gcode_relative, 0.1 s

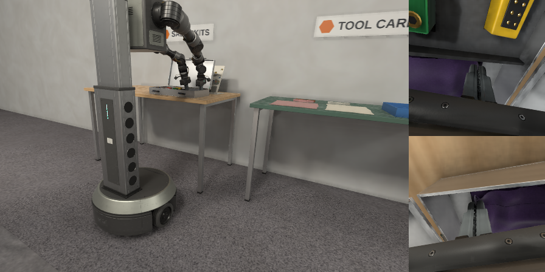R 711 -83 826, 24 10 -97, -97 -4 -25, 2. L 707 59 826, 26 -8 -96, 97 4 26, 2. Base. Camera -963 -1070 1007, 84 47 -28, 50 -87 4

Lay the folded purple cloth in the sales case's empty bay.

T1 G91 G1 X-0.3 Y0.2 Z0.1 A0.0 B0.0 C0.0 S0.0
T2 G91 G1 X0.0 Y0.0 Z0.0 A0.0 B0.0 C0.0 S0.0
